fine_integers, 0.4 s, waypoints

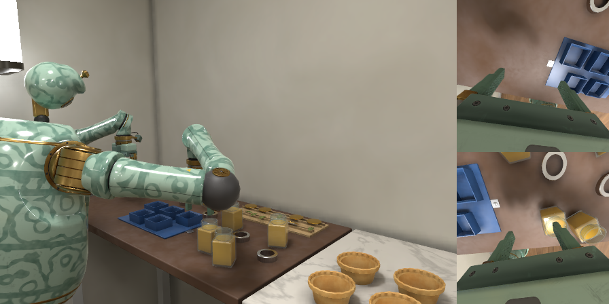R 424 -258 116, -1 -1 -100, 9 -100 0, 78. L 481 236 154, 0 -1 -100, 0 -100 1, 110. Base. Camera -269 -1011 435, 73 67 -14, 67 -74 -2
42448,-25777,11582,31332,1434,-160,7800,48119,23621,15387,31353,7,28,11000,0,0,0

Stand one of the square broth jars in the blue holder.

41872,-29143,12163,31395,1282,-8,7800,48125,23623,15353,31354,10,25,11000,13,-7,5
